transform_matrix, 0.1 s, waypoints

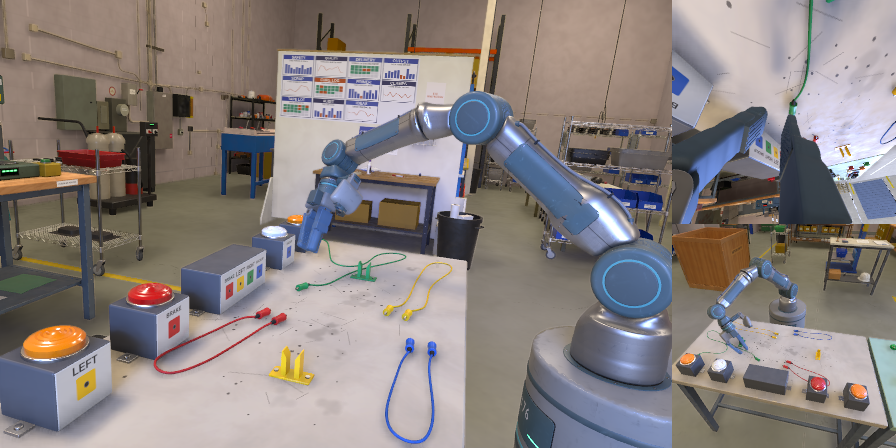R 634 -272 89, 21 49 -85, -63 73 27, 23. Base. Camera 546 781 384, 3 -98 -22, -100 -5 7
matrix: -0.751 -0.627 0.207 0.634 -0.477 0.732 0.486 -0.272 -0.457 0.266 -0.849 0.089; gripper: 0.023
base: 0.000 0.000 0.000

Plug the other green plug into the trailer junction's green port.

matrix: -0.661 -0.744 0.097 0.638 -0.597 0.600 0.533 -0.221 -0.455 0.294 -0.841 0.069
base: 0.000 0.000 0.001
